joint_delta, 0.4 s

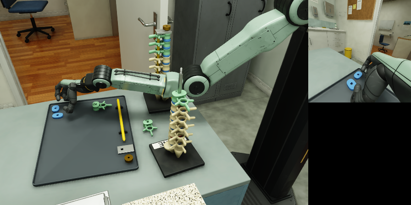R joints 17 41 59 -25 -51 68, 867 -287 49, 52 3 -85, 34 -93 17, 29, tips 22 23 128, 22 90 130, 8 52 89, -14 49 80. Torso joints 537. Base. Camera 766 610 686, -26 -75 -60, -95 32 0

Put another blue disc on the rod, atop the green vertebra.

R500501506502494496501t500500500m500500500r500500500 T484 B500500500
